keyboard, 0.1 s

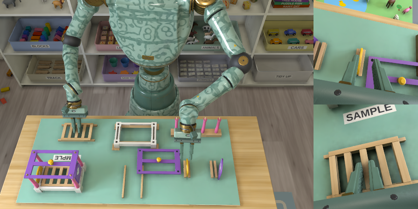R -411 1237 778, -1 82 -57, -100 0 2, 13. L 107 1159 592, -4 80 -60, -100 -1 5, 27. Base. Camera 1273, -1 80 60, 100 2 0

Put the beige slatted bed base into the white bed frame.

R> r5 x12
